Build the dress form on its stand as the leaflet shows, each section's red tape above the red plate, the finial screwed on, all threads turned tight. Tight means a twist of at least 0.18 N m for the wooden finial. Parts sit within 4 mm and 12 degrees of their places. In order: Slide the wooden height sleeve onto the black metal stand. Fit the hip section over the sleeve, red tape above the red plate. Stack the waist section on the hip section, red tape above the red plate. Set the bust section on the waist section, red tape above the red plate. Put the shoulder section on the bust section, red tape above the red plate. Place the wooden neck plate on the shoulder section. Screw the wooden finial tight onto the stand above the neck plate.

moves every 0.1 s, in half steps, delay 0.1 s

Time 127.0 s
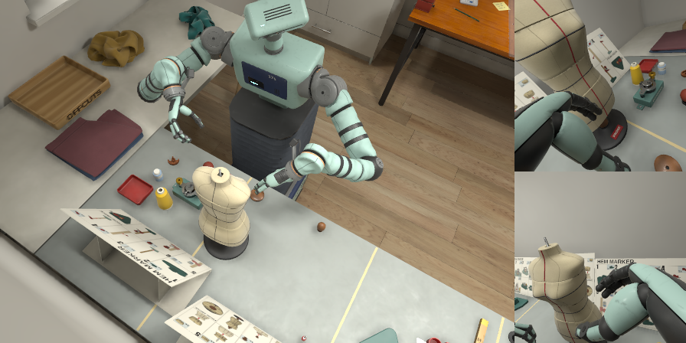C558 R455718419571556458449500414050t513508605i517570605m503570605e403751493 L512762401479594528583502555074t512504604i518418605m504417605e599762420

L485584548489512493500e489560530
L484586550491512494500e490560535
L485586548492512492500e487560538
L488578544492512492500e487554540
L493546529493508496500
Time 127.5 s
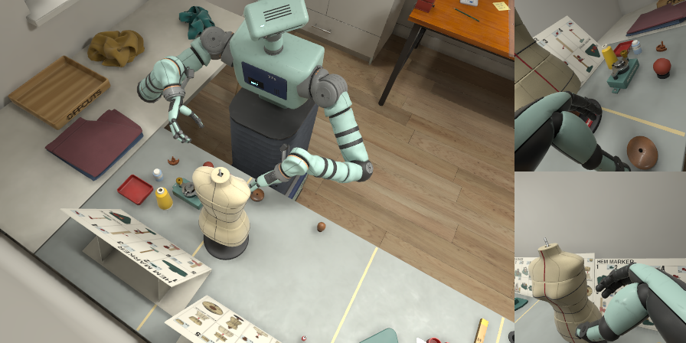C558 R455718419571556457449500414050t513508605i517570605m503570605e403751493 L508787414489597521589500545074t512504604i518418605m504417605e597778429

L498512510
L500498502500500500500
hold
L500502502t500497500i500503500m500503500
L499532504t500491501i500506501
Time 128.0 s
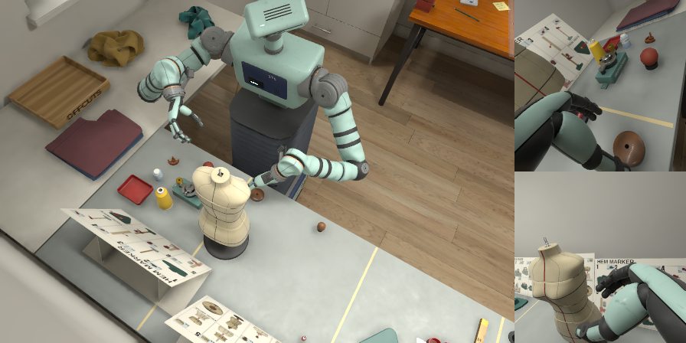C558 R455718419571556457449500414050t513508605i517570605m503570605e403751493 L507793417491598518591500542074t512504604i518418605m504417605e596783433

L497560505t500498500i500502500
L497562505t500491501i500507501m500504501
L497552505500500500500t500502499i500499499m500501500e492532533
L497540505e492526527
L499528506t500505499e495516519
